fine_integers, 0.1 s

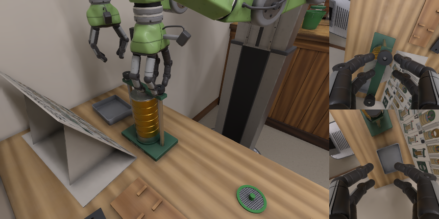R 582 -203 259, 0 0 -100, 97 -26 0, 38, tips 18 -27 147, 18 27 147, -18 27 147, -18 -27 147. L 590 31 241, 0 0 -100, 93 37 1, 35, tips 18 25 146, 18 -26 147, -18 -25 146, -18 25 146. Camera 830 355 464, -51 -61 -60, -75 66 -3
58235,-20342,25946,24946,19080,-28,3836,1842,-2709,14677,1842,2727,14677,-1842,2727,14677,-1842,-2720,14678,59033,3116,24069,17579,26018,86,3492,1809,2528,14639,1842,-2564,14659,-1842,-2543,14622,-1842,2539,14622

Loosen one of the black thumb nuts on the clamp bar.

58220,-20318,25962,24941,19078,-28,3843,1842,-2737,14716,1842,2748,14622,-1842,2748,14622,-1842,-2740,14623,58053,3040,23973,23937,20412,-25,3482,1809,2600,14635,1842,-2542,14657,-1842,-2553,14618,-1842,2548,14618
